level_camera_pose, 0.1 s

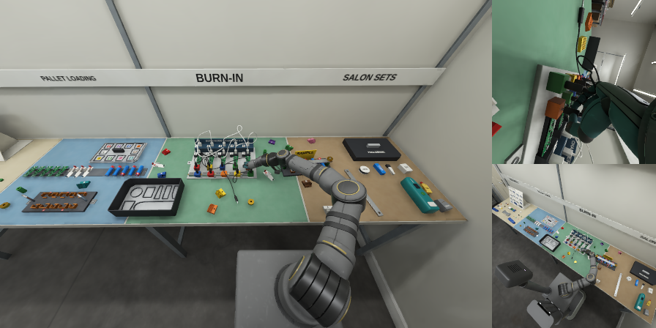R 7 653 594, -41 59 69, -88 -6 -47, 0, tips 11 30 90, 15 47 92, 6 37 53. Base. Head 0 48. Camera 699, 0 74 67, 100 0 0
R502663398459559569412494453000t500500500i500500500m500500500 B500500500 E500500

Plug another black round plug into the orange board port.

R502663399459559569412494453000t501499500
